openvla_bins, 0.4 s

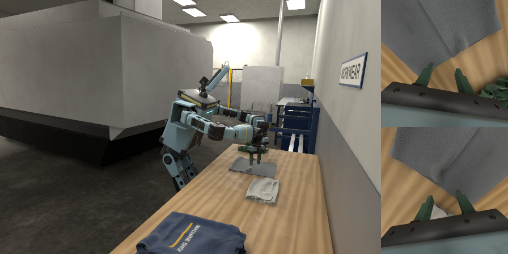R 436 244 1646, -2 98 20, 89 -7 45, 54. L 549 191 1892, -1 98 20, -36 -19 91, 53. Base. Camera 1449, 2 -98 -20

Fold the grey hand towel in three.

144 118 119 128 128 128 126 143 118 119 129 128 130 122 128 128 128
